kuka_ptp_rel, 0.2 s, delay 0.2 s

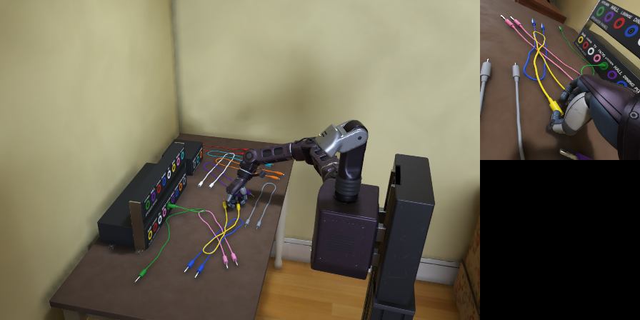R joints 75 72 -96 70 134 -59 -64, 462 -381 12, -15 14 -98, 67 74 0, 14, tips 14 21 90, 14 58 92, 6 37 63, -9 34 54, -18 33 49. Torso joints 577. Base. Camera 44 1069 1054, 24 -84 -48, -96 -28 1

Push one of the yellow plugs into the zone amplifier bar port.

PTP_REL {A1 1.78, A2 -1.74, A3 1.30, A4 -4.59, A5 -0.54, A6 -4.14, A7 -0.20}
GRIP(13.9)
SET_ring({ring_x 0.0, ring_y -1.0, ring_z 1.0})
